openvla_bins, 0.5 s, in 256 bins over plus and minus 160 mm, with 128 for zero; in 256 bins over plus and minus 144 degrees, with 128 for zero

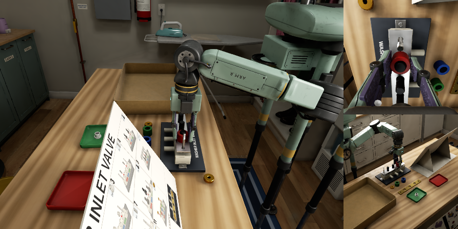R 34 59 694, -4 85 52, -100 -2 -4, 34. Base. Camera 1383, 4 -85 -52

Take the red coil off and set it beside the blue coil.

128 122 124 128 128 128 60 128 128 128
